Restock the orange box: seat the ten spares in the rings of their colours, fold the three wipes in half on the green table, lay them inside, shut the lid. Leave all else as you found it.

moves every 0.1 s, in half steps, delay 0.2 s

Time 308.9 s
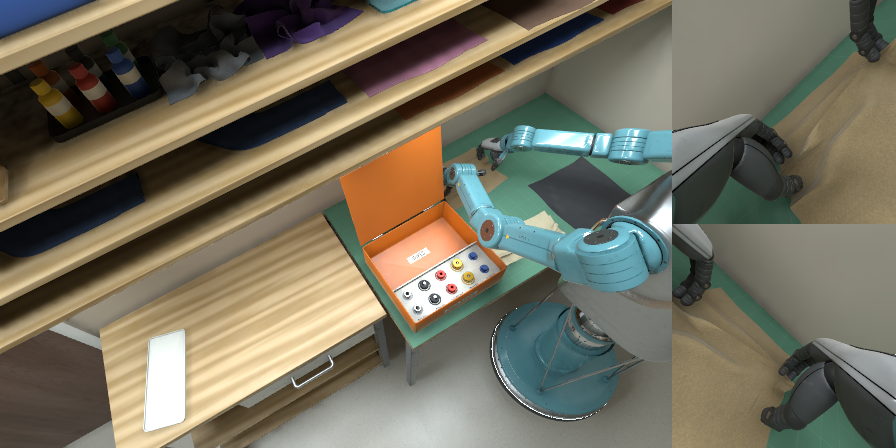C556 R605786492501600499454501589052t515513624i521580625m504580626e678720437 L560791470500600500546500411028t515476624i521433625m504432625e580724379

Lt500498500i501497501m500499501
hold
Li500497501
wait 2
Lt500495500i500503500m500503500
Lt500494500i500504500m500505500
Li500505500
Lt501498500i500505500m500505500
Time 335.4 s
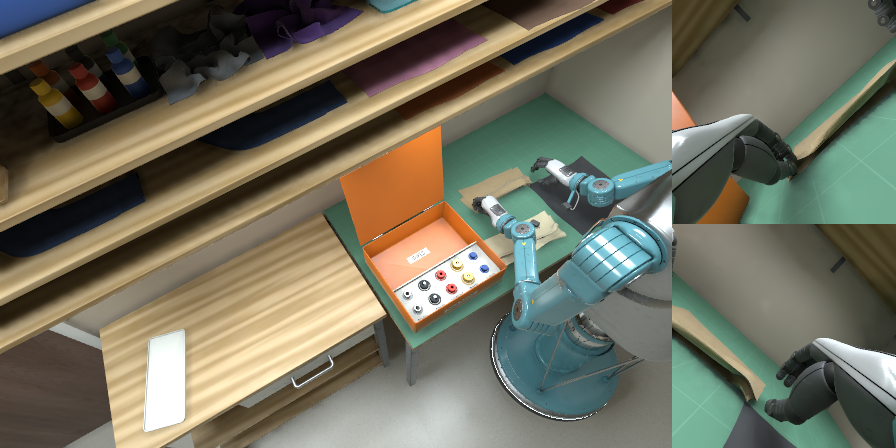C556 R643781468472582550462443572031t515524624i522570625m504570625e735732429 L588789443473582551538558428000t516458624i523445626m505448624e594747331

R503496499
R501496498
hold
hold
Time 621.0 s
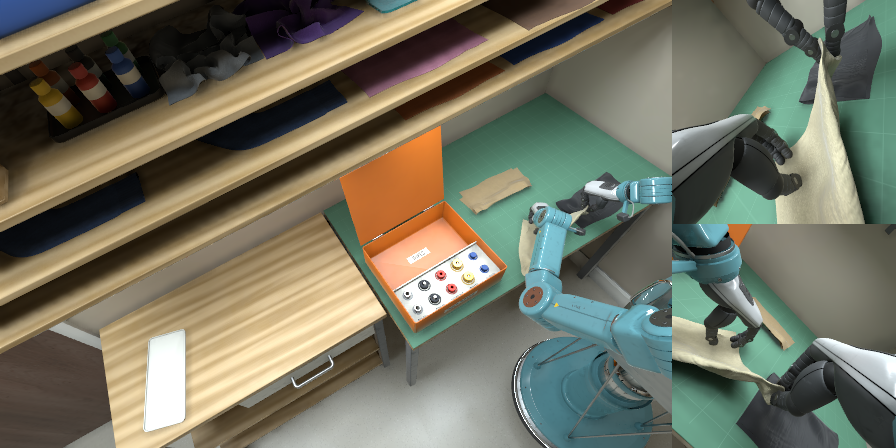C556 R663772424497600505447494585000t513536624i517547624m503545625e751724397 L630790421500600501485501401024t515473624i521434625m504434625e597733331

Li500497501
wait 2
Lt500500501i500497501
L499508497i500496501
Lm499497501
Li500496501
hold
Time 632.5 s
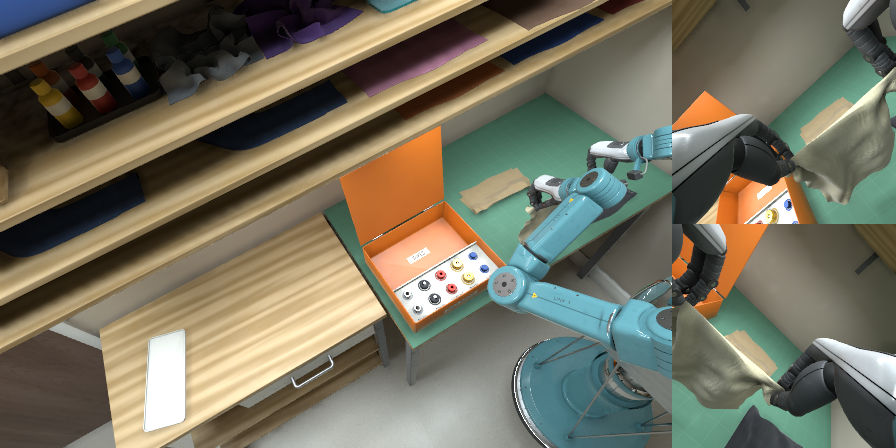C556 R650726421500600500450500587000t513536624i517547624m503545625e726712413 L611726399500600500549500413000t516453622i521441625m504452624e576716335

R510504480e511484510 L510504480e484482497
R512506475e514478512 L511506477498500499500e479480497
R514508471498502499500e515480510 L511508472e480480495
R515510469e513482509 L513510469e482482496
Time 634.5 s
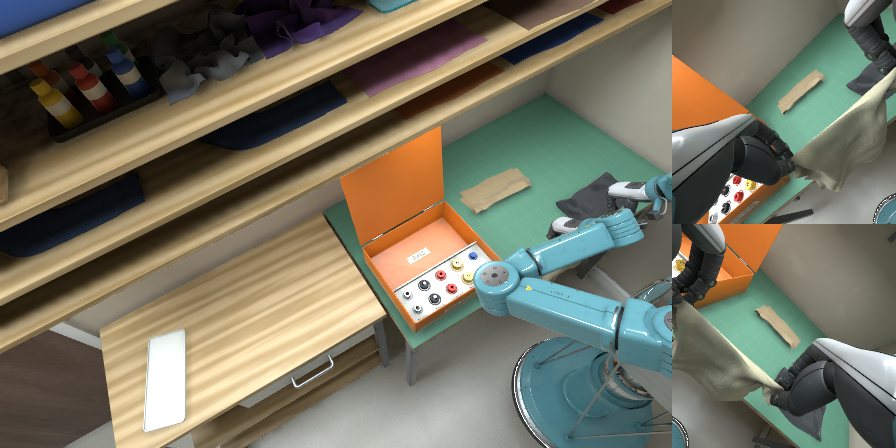C556 R662744396507599487452515586000t513536624i517547624m503545625e734703417 L622744374507599487549485414000t516453622i521441625m504452624e563702332

R504538495498500499500 L503538495499500497500e501516489
R504538497 L502538496499500497500
R501538498498500499500 L499538497498500499500
R501538498 L501538498498500499500
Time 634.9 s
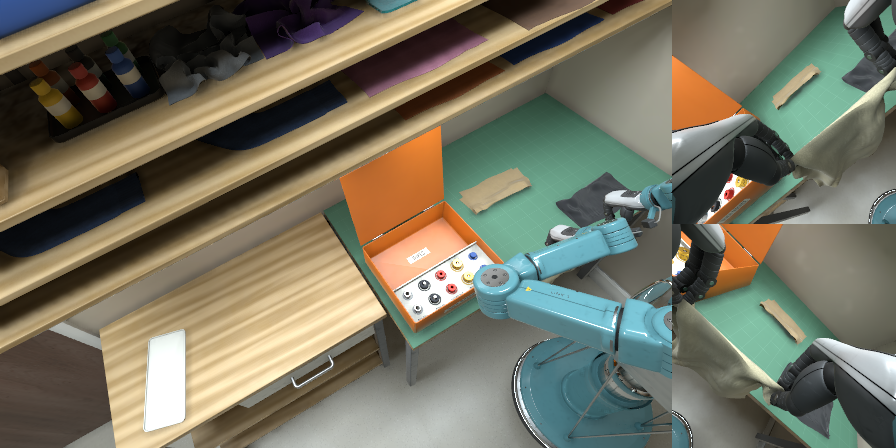C556 R663751395508599486452516586000t513536624i517547624m503545625e735706416 L623751373508599486549484414000t516453622i521441625m504452624e563704330

R500538500 L500538500
R498538504 L498538504
R497538505502498501500 L496538505502500501500
R496538507 L494538508504500502500
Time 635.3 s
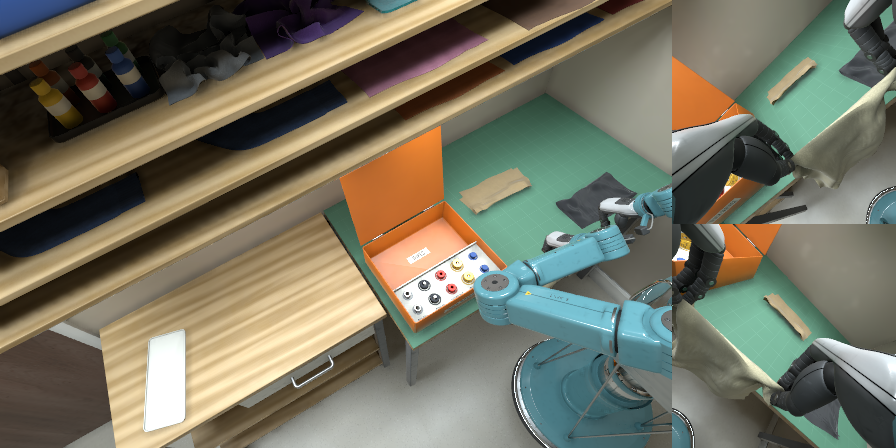C556 R663759395508599486452517586000t513536624i517547624m503545625e736709414 L623759373508599485549483414000t516453622i521441625m504452624e564708328

R495536511504500502500 L495536511504500502500
R494534513 L494534513504500502500
R490528515503500504500 L491528513504500502500
R491522518503500504500 L490522515504500502500
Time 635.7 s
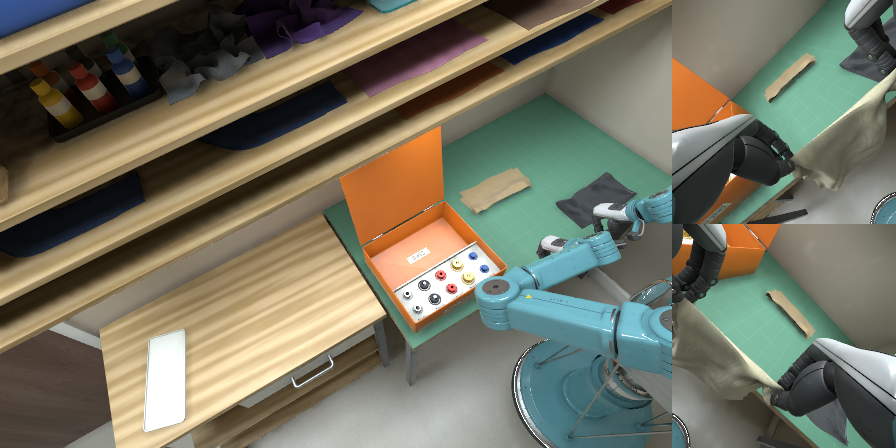C556 R662768397508599488451515586000t513536624i517547624m503545625e737713412 L621768375507599487549485414000t516453622i521441625m504452624e565712326

R489518519505500503500 L488520521505500503500
R487518522505500503500 L486518524505500503500
R484516528505500503500 L484516528505500503500
R484514532505500503500 L482514531505500503500
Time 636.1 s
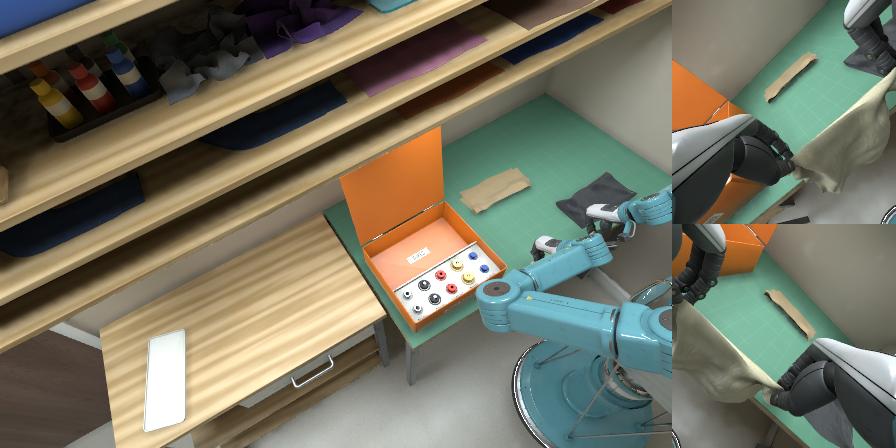C556 R659772402506599491451511587000t513536624i517547624m503545625e737714411 L619772379505599490549489414000t516453622i521441625m504452624e565713325

R481512533505500504500 L481514533505500503500
R481512533505500504500 L480512532505500503500
R481510533505500503500 L481510531505500503500
R482508531505500503500 L482508531
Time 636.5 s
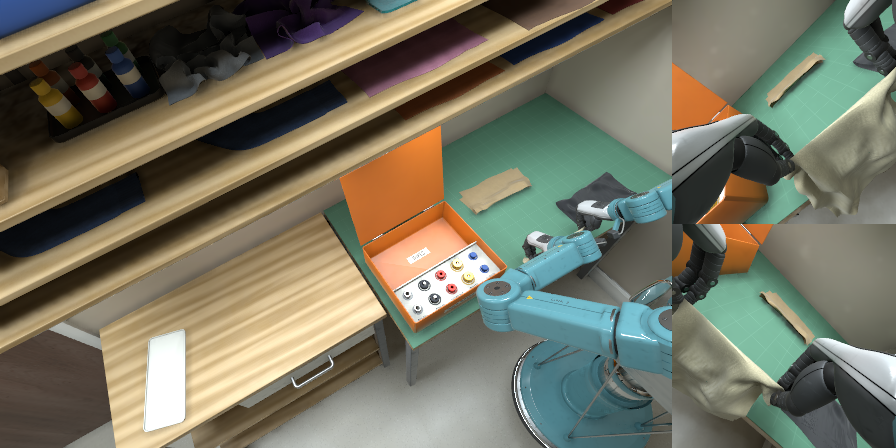C556 R655775409504600494451507587000t513536624i517547624m503545625e736714411 L615775386503600494549493413000t516453622i521441625m504452624e566713326

R482508531 L482508531504500502500
R482508531504500502500 L482508531504500502500
R482508531 L482508531504498502500
R483506530503500504500 L481506531
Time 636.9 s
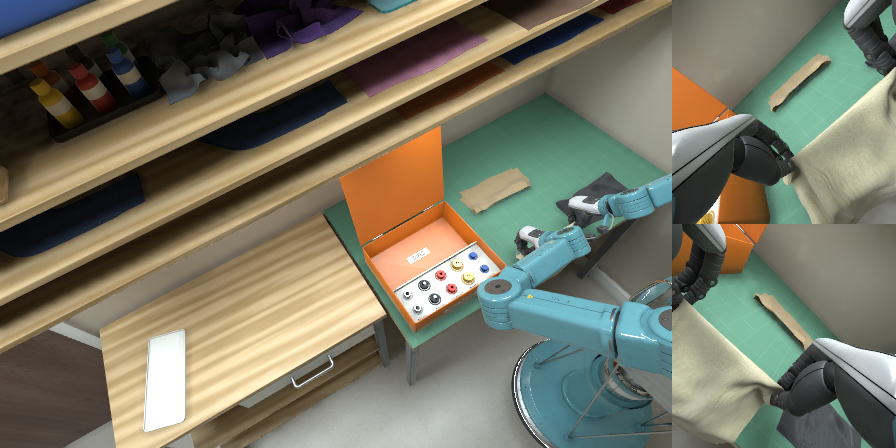C556 R652777414503600496451504587000t513536624i517547624m503545625e734715411 L612777392502600496549495413000t516453622i521441625m504452624e566713327

R482506531e488492505 L481506531504500502500
R482506531502500501500 L482506531
R482506531504500502500 L482506531504500502500
R482506531 L482506531e505492513
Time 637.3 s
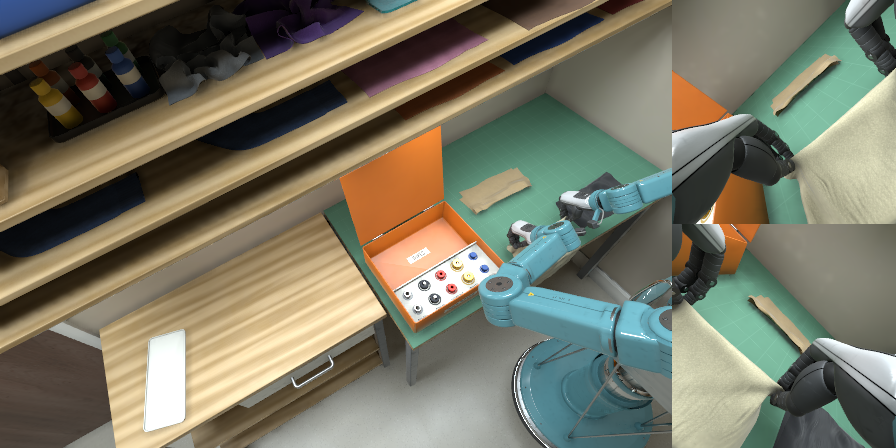C556 R647779422501600498451502587000t513536624i517547624m503545625e730714412 L607779399501600498550498413000t516453622i521441625m504452624e568712329

R484506532 L482504531
R484504532502500501500 L482504531502500501500
R482504531 L481506531
R482504531 L481506531
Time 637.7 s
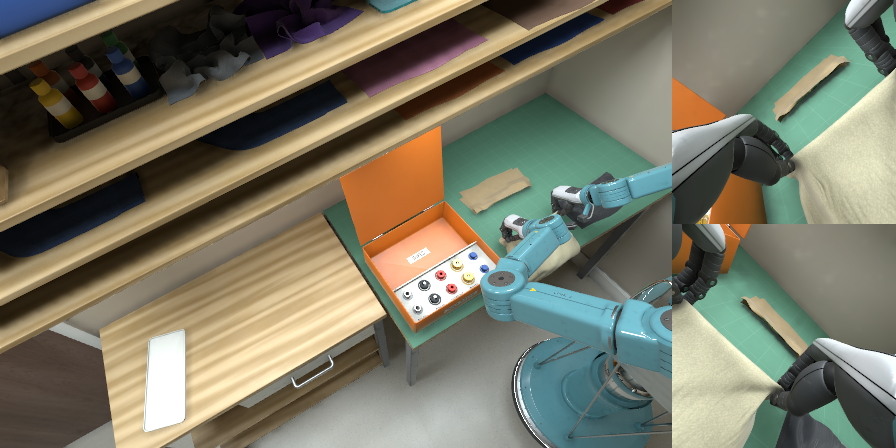C556 R644780429500600500451500587000t513535624i517547624m503545625e727713412 L604780406500600499550499413000t516453622i521441625m504452624e569711332

R482504531 L482504531
R482504531 L482504531
R481504533 L481504533
R482504531 L481504533
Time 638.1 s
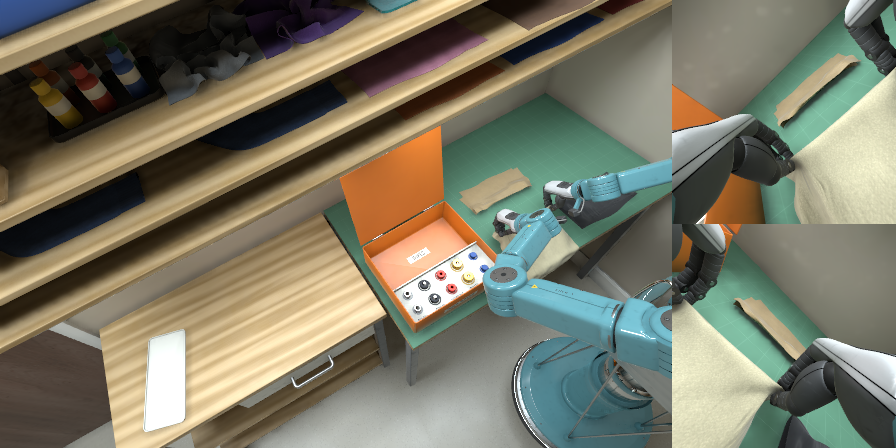C556 R640781434500600500451500587000t513535624i517547624m503545625e724713412 L600781412500600499550499413000t516453622i521441625m504452624e570711333

R482504531e476492504 L481504531
R484504532 L483504530
R483504530 L483504530e511492519
R485504526 L485502526
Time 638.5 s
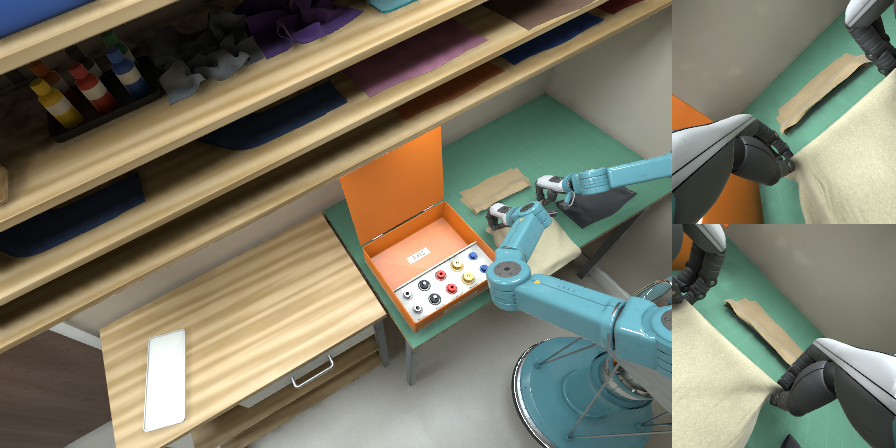C556 R636782442500600500451500587000t513535624i517547624m503545625e718712413 L596782420500600499550499413000t516453622i521441625m504452624e573710337

R488502521 L488500521
R492500516 L491502513
hold
hold
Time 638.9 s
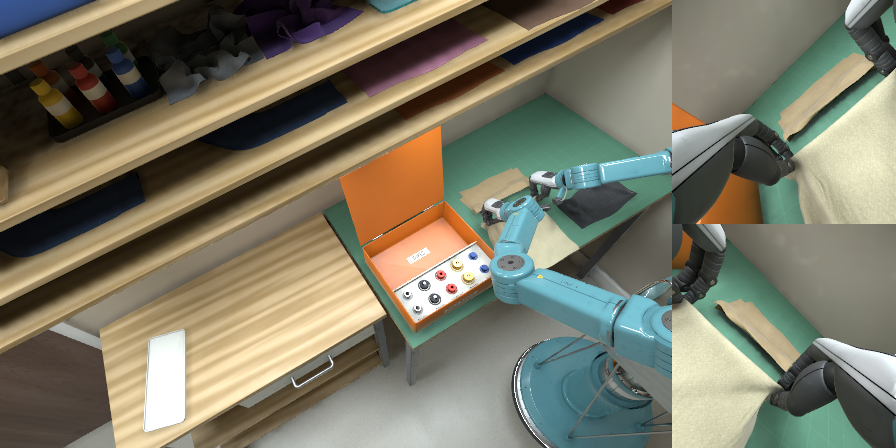C556 R634782446500600500451500587000t513535624i517547624m503545625e715712413 L594782424500600499550499413000t516453622i521441625m504452624e575709340

L500500500
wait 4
L500502500502502501500
L503506499505506503500
L505510498507508504500
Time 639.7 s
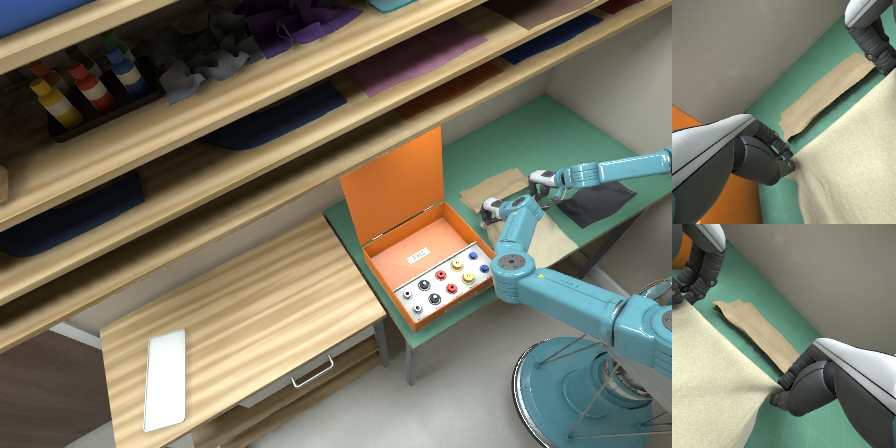C556 R633782447500600500451500587000t513535624i517547624m503545625e714711413 L593782424500600500549500413000t516453622i521441625m504452624e576709340

L505514498509510504500
L507514499511510505500
L507514499511510505500
L507514499509510504500
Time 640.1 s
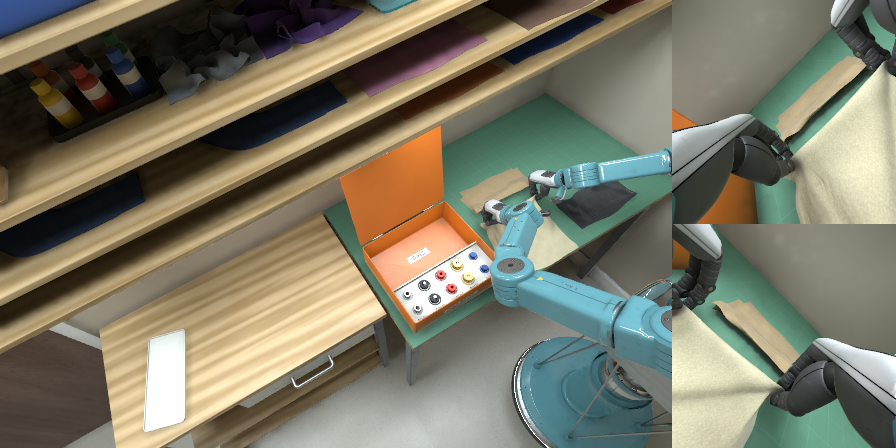C556 R633782447500600500451500587000t513535624i517547624m503545625e714711413 L594785424497600506543507410000t516453622i521441625m504452624e575712338

L507514499507508504500
L505514498507506504500
L504512497505504503500
L503508499504502502500
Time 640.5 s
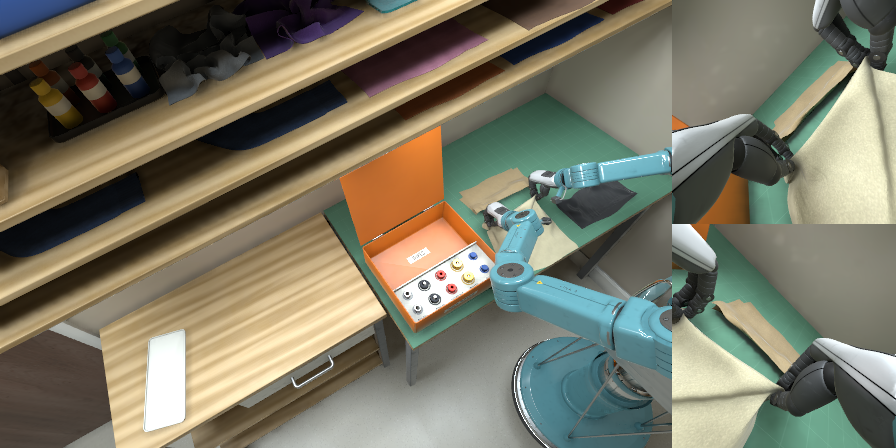C556 R633782447500600500451500587000t513535624i517547624m503545625e714711413 L596788424494599513538514408000t516453622i521441625m504452624e576714336

L502506501
L500506500502500501500
hold
hold
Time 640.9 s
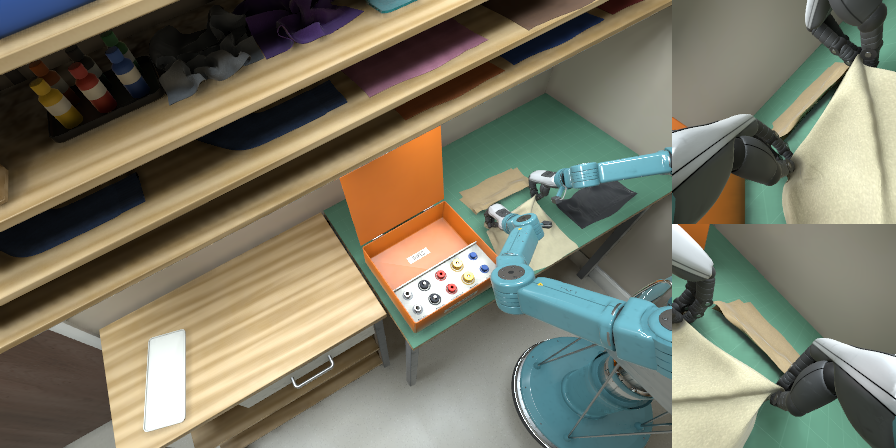C556 R634782447500600500451500587000t513535624i517547624m503545625e715711413 L596789425494599515536516408000t516453622i521441625m504452624e576715336

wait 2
Lt500495498i499506498m500499500
Lt500507501i499498500m500490501
Lt499519502i500491500m500481502
Lt499522503i500489501m500484502
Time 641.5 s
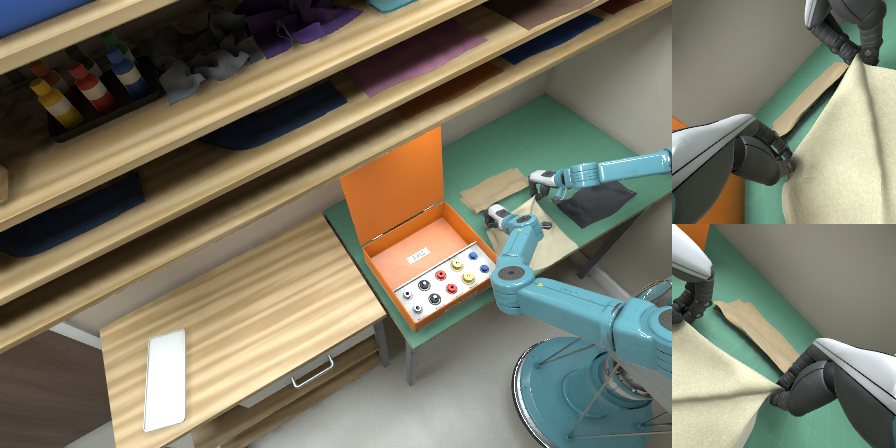C556 R633782447500600500451500587000t513535624i517547624m503545625e714711413 L596789424493599515536516408000t516453622i521441625m504452624e576715336

Lt499517502i500490501m500483501
Lt500508500m500492500
Li500499500m500496500
Li500501500
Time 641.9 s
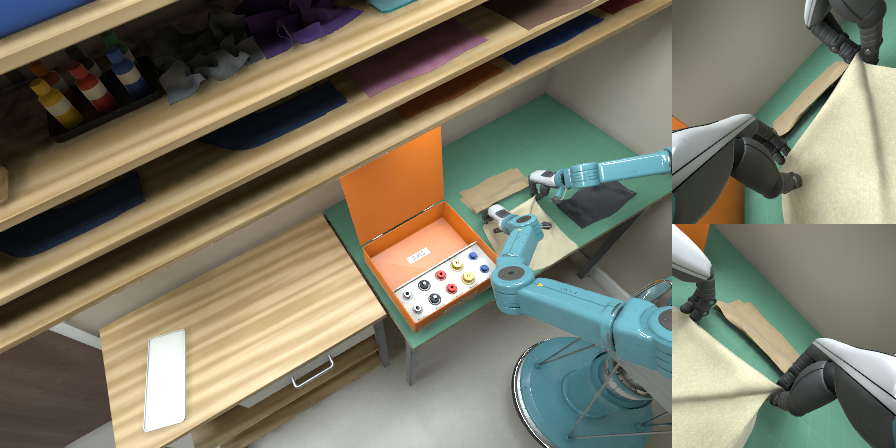C556 R633782447500600500451500587000t513535624i517547624m503545625e714711413 L596789424493599515536516408031t515475625i521429626m504430625e576715336

Lm500501500
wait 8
L500494500498502499500
L500488500496502498500
L497480501495500497500
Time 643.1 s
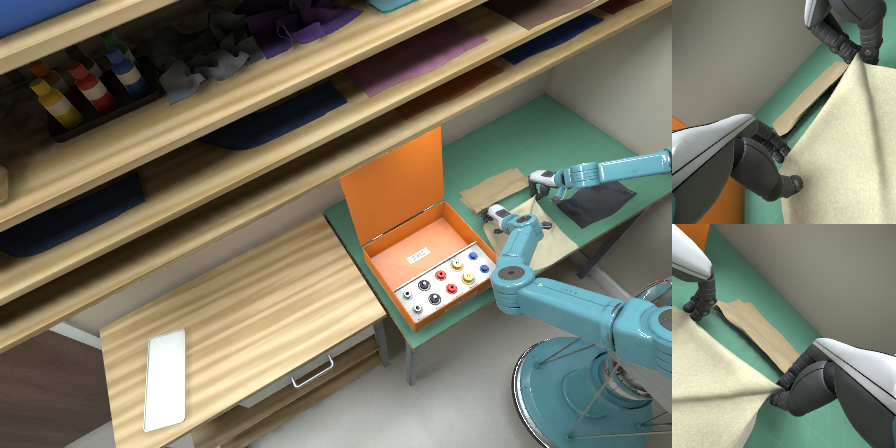C556 R633782447500600500451500587000t513535624i517547624m503545625e714711413 L596789424494599515536516408031t515476624i521430626m504430625e576715336

L496474503495500496500
L494472504494498495500e488474510
L490474502491498496500
L487476503490498497500
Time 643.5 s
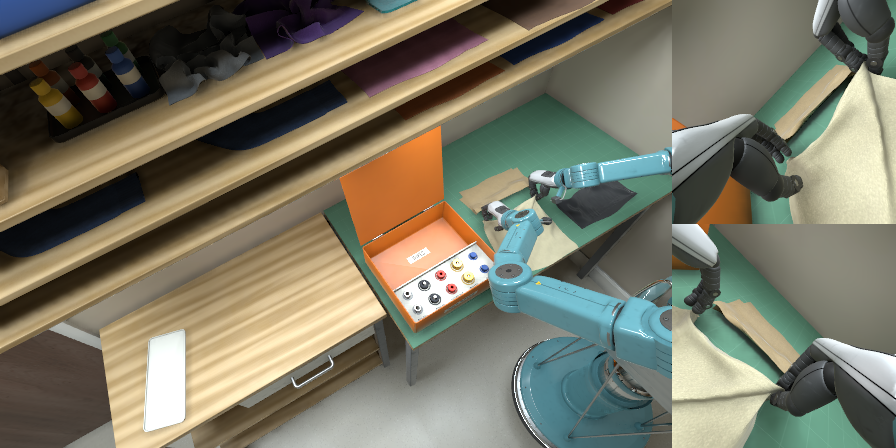C556 R633782447500600500451500587000t513535624i517547624m503545625e714711413 L596785425496599511536512408031t515476624i521430626m504430625e574713336

L484480501490498497500
L481480502493498496500
L479480501493498496500
L479486501495498497500
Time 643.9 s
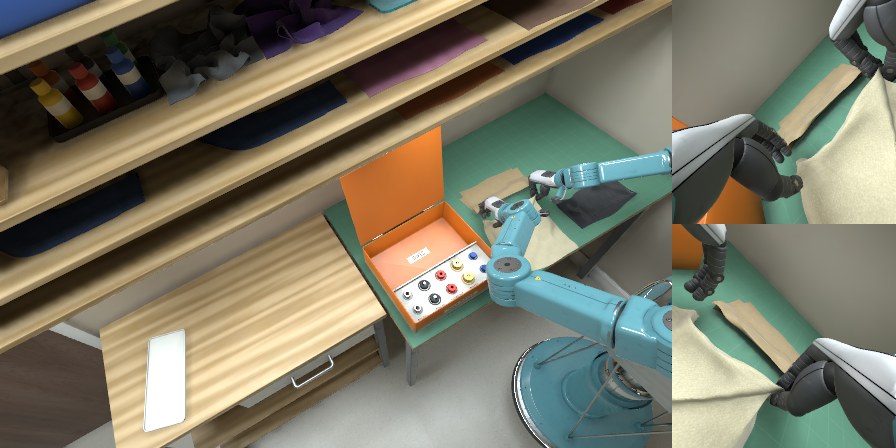C556 R633782447500600500451500587000t513535624i517547624m503545625e714711413 L593780425498600505538505408031t515476624i521430626m504430625e572708338

L482488500495498497500
L487492500
L490494502
L496498500498500499500
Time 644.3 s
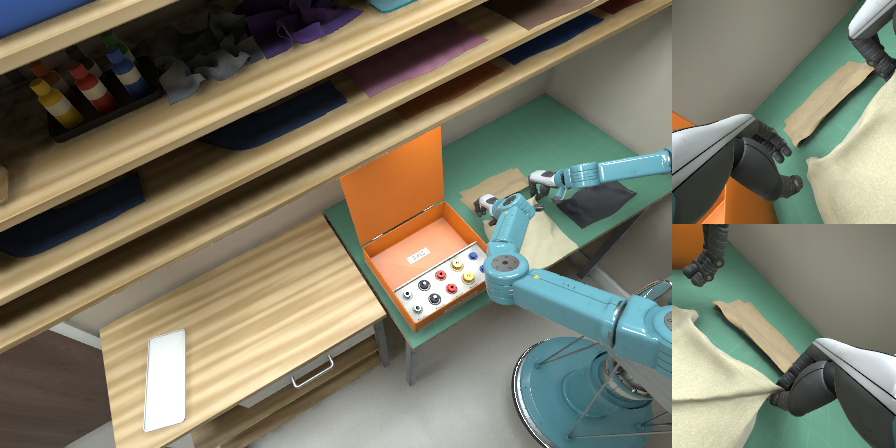C556 R633782447500600500451500587000t513535624i517547624m503545625e714711413 L589777425500600501539500408031t515476624i521430626m504430625e570705338

hold
hold
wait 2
L501504503500504500500t500499500i500502500
L503508508499510502500t500495499i500505499m500502499
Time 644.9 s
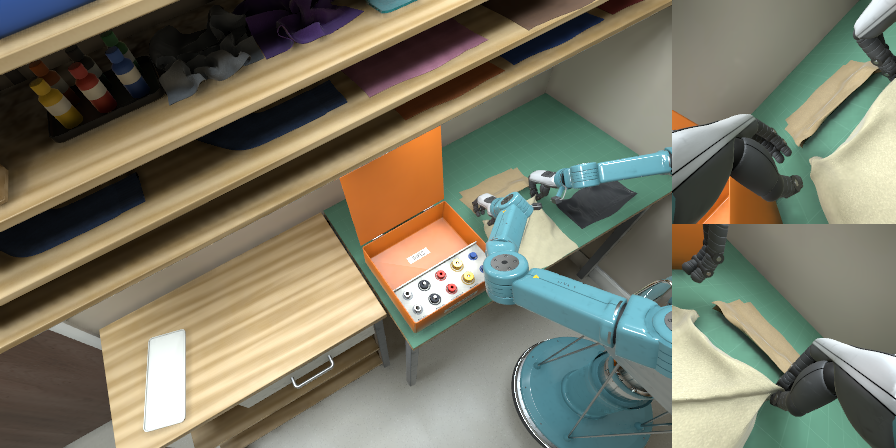C556 R633782447500600500451500587000t513535624i517547624m503545625e714711413 L588776425501600500539500408031t515476624i521430626m504430625e570704338

L505516512499516502500t500499500i500502500m500501500
L506520514500520500500t500495499i500504499m500502499
L507522512500522500500t500501501i500499501m500501501
L507524512500524500500t500499500i500501500m500501500
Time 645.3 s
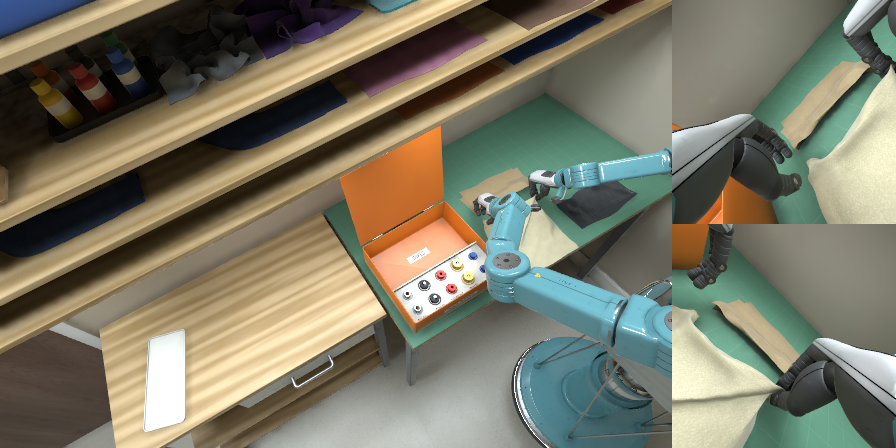C556 R634782447500600500451500587000t513535624i517547624m503545625e714711413 L589779427500600499530499405025t515473624i521433625m504431625e572705340

L508526511500520500500t500502501i500498501
L506526510500516500500i500499500
L505524507500512500500
L504522506500508500500
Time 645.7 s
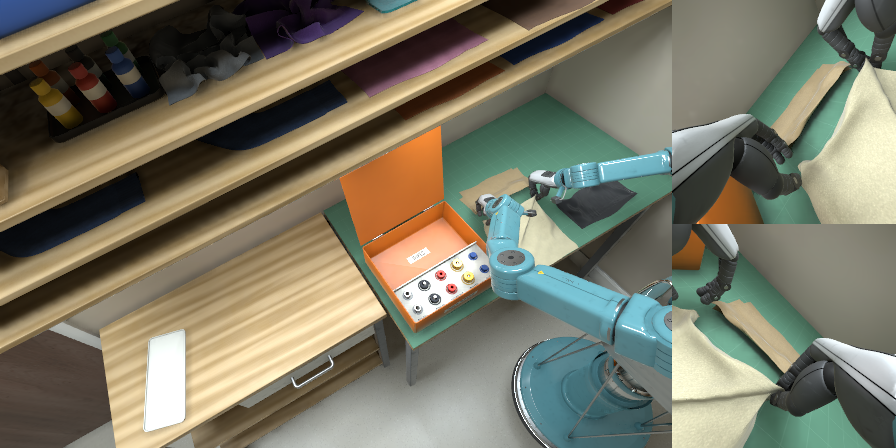C556 R633782447500600500451500587000t513535624i517547624m503545625e714711413 L590785429500600499515499401026t515474624i521433626m504433625e575706342

L503516504500506500500
L501512503
L500506500500502500500
L500502500
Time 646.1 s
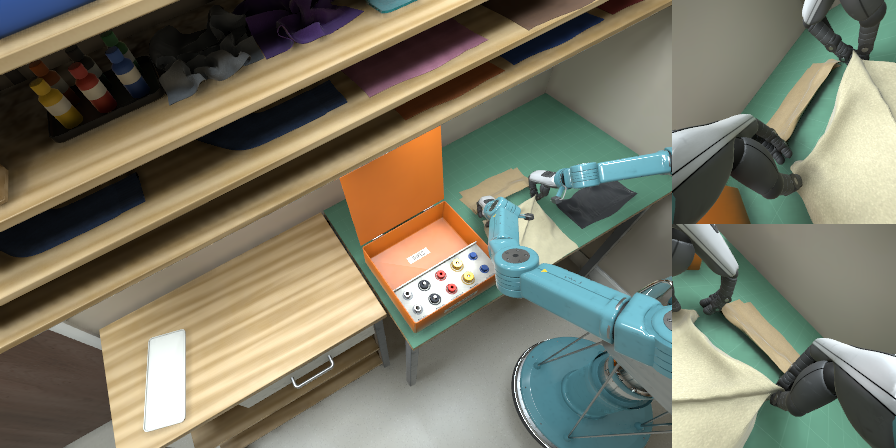C556 R633782447500600500451500587000t513535624i517547624m503545625e714711413 L591788430500600499511499401026t515474625i521432626m504433625e577708343

hold
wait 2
L500502500
L500504500
L500506500
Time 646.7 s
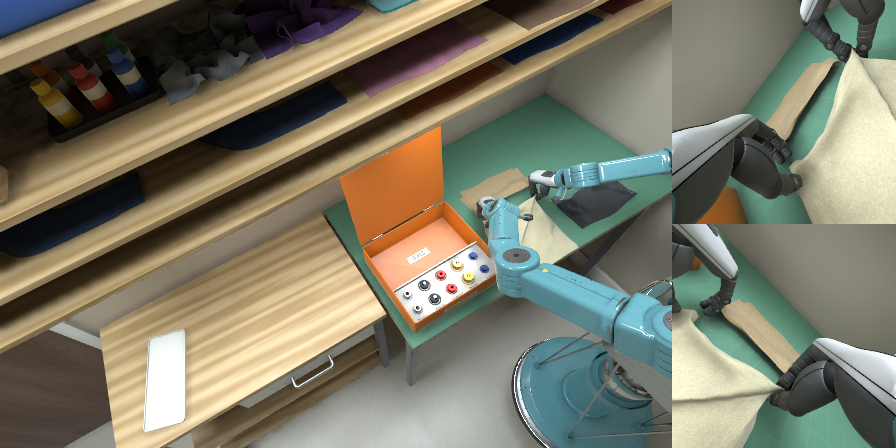C556 R633782447500600500451500587000t513535624i517547624m503545625e714711413 L591789430500600499510499401026t515474625i521432626m504433625e578708343

L500508500
L500508500
L502508501
L502506501
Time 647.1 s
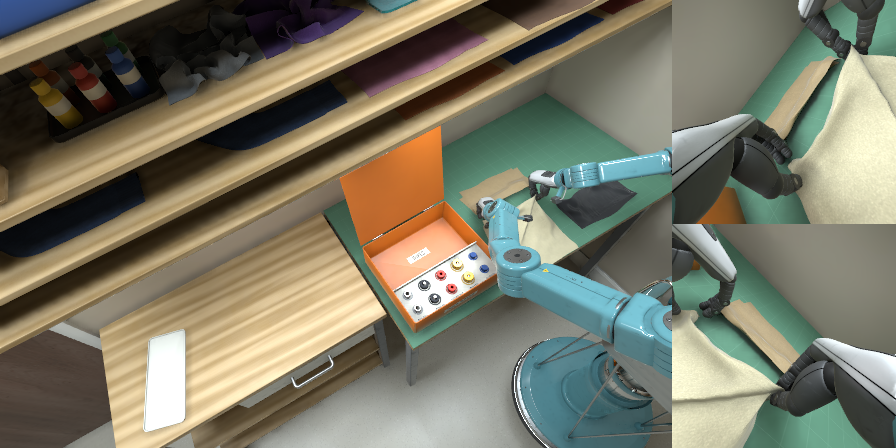C556 R633782447500600500451500587000t513535624i517547624m503545625e714711413 L591790430500600499510499401026t515474625i521432626m504433625e578708343

L500506500
hold
hold
L499508497t500496500i500503500m500502501
Lt500494500i500505500m500504501
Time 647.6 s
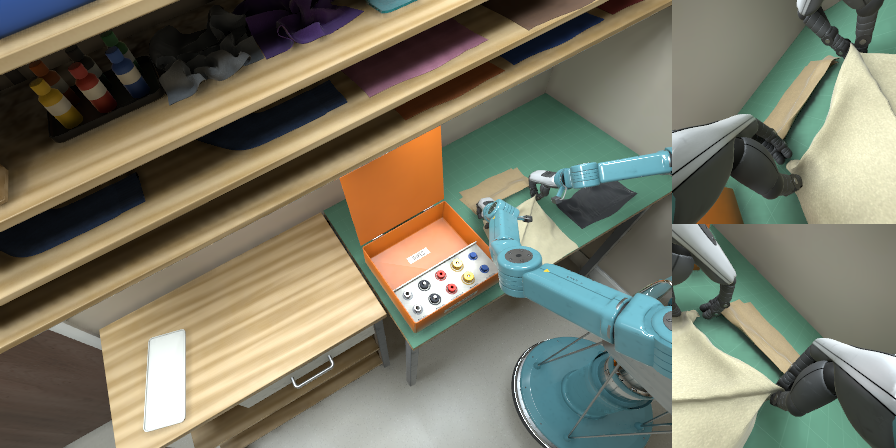C556 R634782447500600500451500587000t513535624i517547624m503545625e714711413 L591790430500600499510499401026t515475625i521433625m504433625e579709343

L500506496m500505500
Li500506500m500506500
L498508495t501498500i500506500m500506500
Li500506500m500505500
L499508493t501500499i500508499m500506499
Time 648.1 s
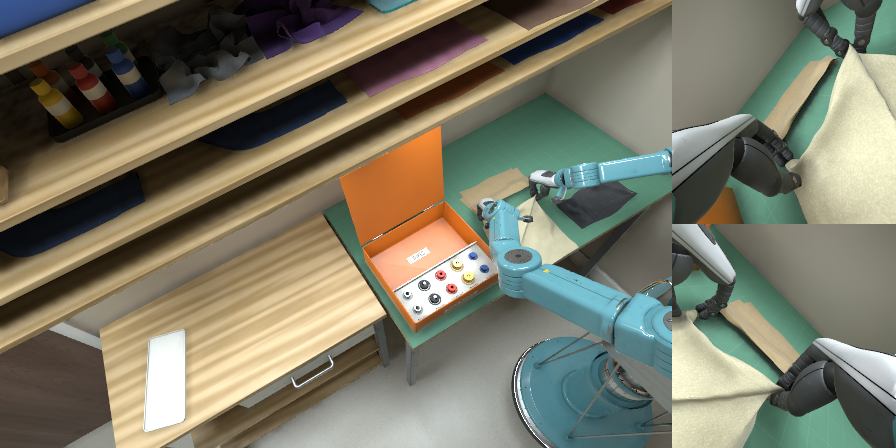C556 R634782447500600500451500587000t513535624i517547624m503545625e714711413 L591790430500600499510499401018t514472625i521438626m504439626e579709343

L500508491497500501500i500509499m500506499
Li500510499m500505500
L499508493i500509499m500504500
L500508491i500511497m500505500
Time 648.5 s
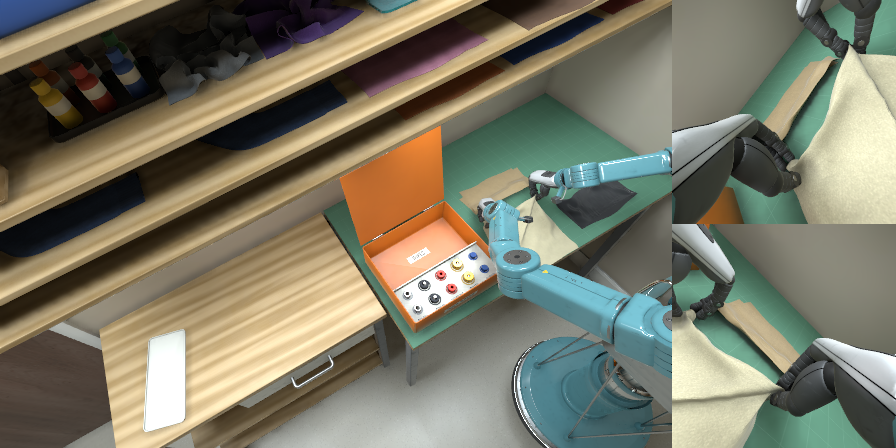C556 R634782447500600500451500587000t513535624i517547624m503545625e714711413 L591790430500600500510500401013t515471624i521441627m504445625e578709343

L500508491m500505500
L499508493t500499500i500505498m500503500
L499508493t500494499i499504499m500500499
Lt501488497i499506498m500502498
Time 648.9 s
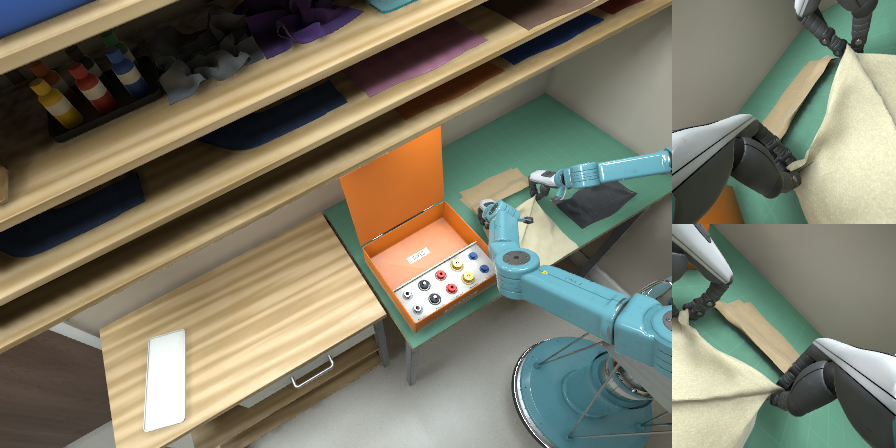C556 R633782447500600500451500587000t513535624i517547624m503545625e714711413 L591791429500600499510499401004t515471624i521452625m504451625e578709342

L499506493t501485496i499509497m500503498
L498506495
Lt501487496i499509496m500503499
L497508496i498510496
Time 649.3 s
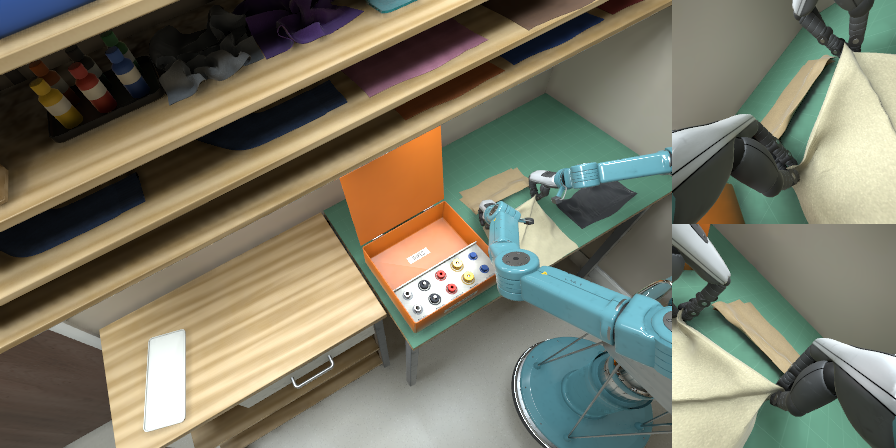C556 R633782447500600500451500587000t513535624i517547624m503545625e714711413 L592791428500600499510499401000t515467623i521453625m504453624e577709342

Lt501487497
Lm500502500
hold
Lt502486496
Lm501503499
L498500499500498500500
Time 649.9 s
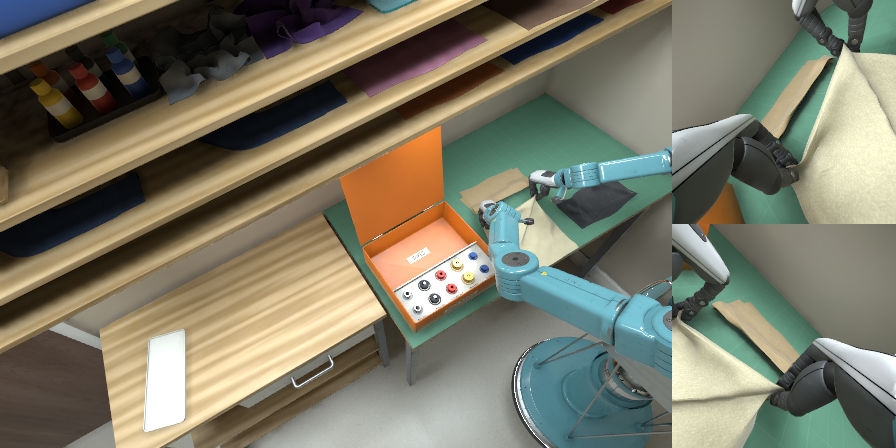C556 R634782447500600500451500587000t513535624i517547624m503545625e714711413 L592791428500600499510499401000t515466624i522453625m504455624e577709342

L496498498500496500500
L495494496502494501500
L496484494502490501500
L495478496502486501500
L493476496502480501500
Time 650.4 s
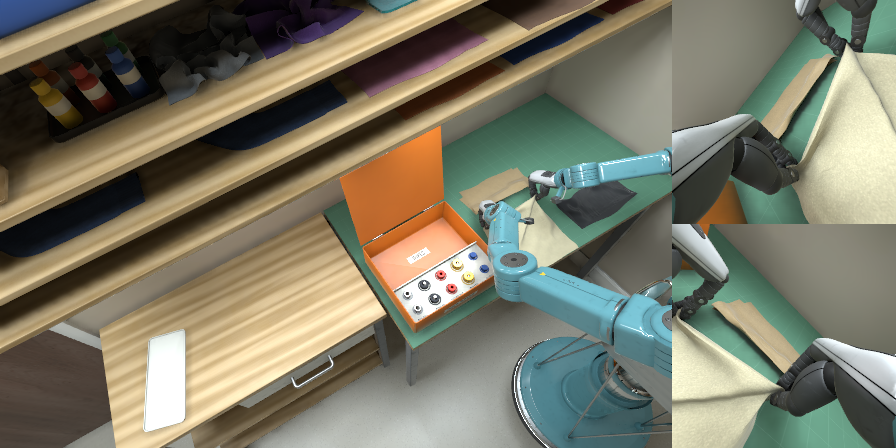C556 R633782447500600500451500587000t513535624i517547624m503545625e714711413 L591790427500600499512499401000t515466624i522453625m505455624e576709341

L492480494500476500500
L490482493500474500500
L490484493500476500500
L490486493500480500500
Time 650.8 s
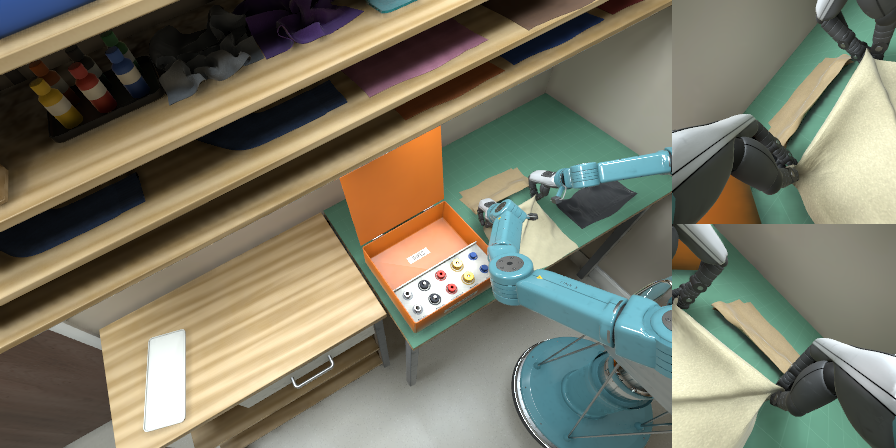C556 R633782447500600500451500587000t513535624i517547624m503545625e714711413 L590785426500600500528500404000t515466624i522453625m505455624e574709339

L492490494500484500500
L494494495500488500500
L495496496500492500500
hold
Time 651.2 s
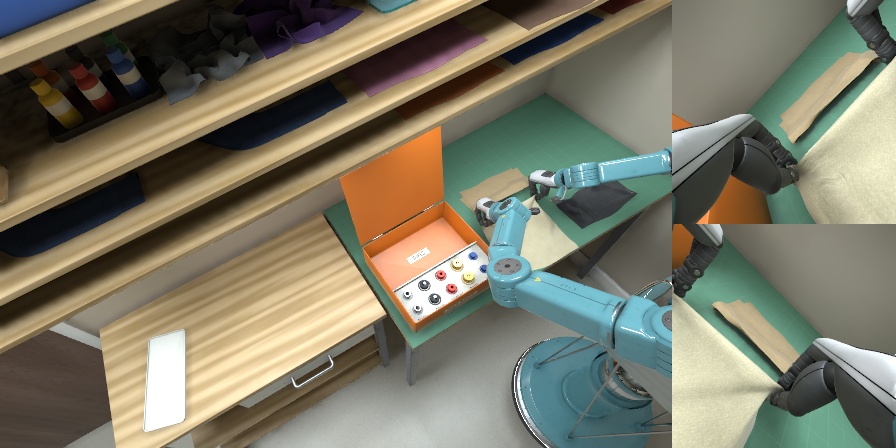C556 R633782447500600500451500587000t513535624i517547624m503545625e714711413 L588782425500600500541500409000t515466624i522453625m505455624e573709338

hold
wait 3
R498500504 L499500502
R499500506 L498500504500498500500
R497500510 L498500504
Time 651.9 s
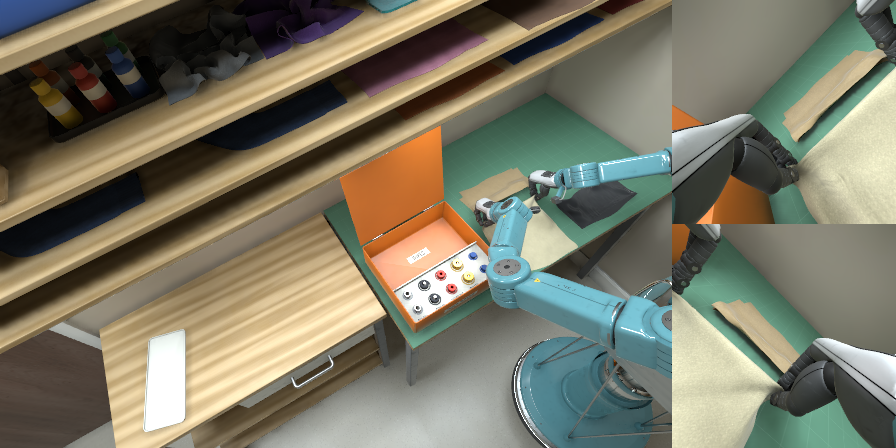C556 R633782447500600500451500587000t513535624i517547624m503545625e714711413 L588782424500600500543500410000t515466624i522453625m505455624e573709338

R496500513 L498500504500496500500
R493498514 L497500505
R492498516 L497502505500496500500
R492500516 L497500505500496500500
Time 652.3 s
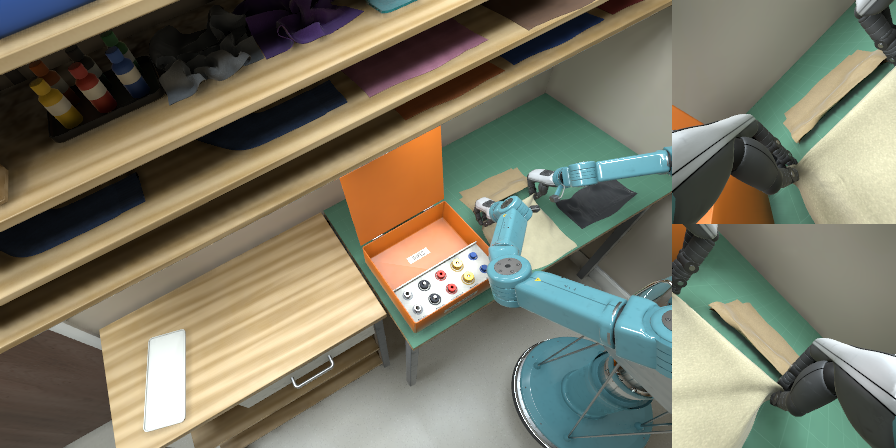C556 R633782449500600500451500587000t513535624i517547624m503545625e713711412 L587782425500600500545500411000t515466624i522453625m505455624e573709338

R494500517 L499500506500496500500
R495500515 L498500508500496500500
R494500513 L497500505500496500500
R495500511 L498500504t502486496
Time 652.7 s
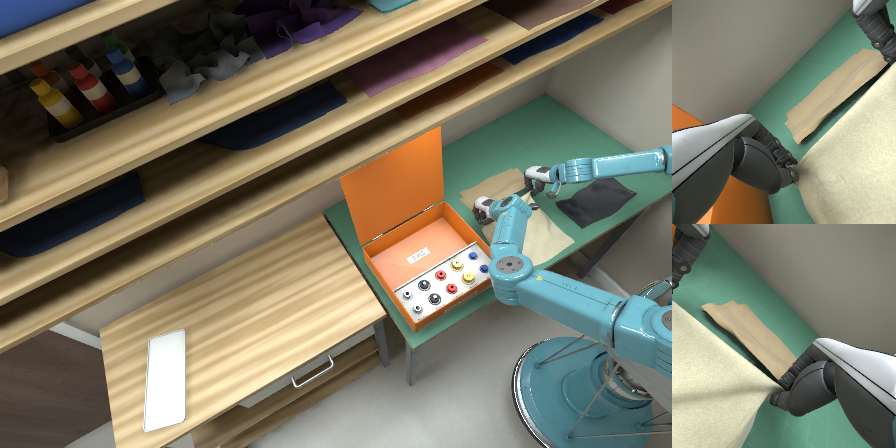C556 R631782452500600500451500587000t513535624i517547624m503545625e710710412 L587782427500600500548500412000t515466624i522453625m505455624e575709340

R498498508 L498500504500498500500
R500498504
hold
hold
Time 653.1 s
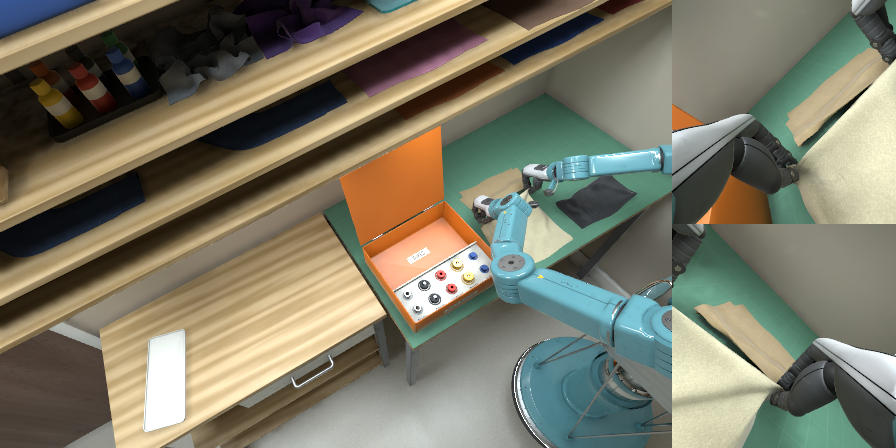C556 R630782454500600500451500587000t513535624i517547624m503545625e708710412 L587782428500600500549500413000t515466624i522453625m505455624e576709341

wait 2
R502498496 L502498496
R504494493 L502494492
R505490489 L503488490
R505486485 L504484487e484490492
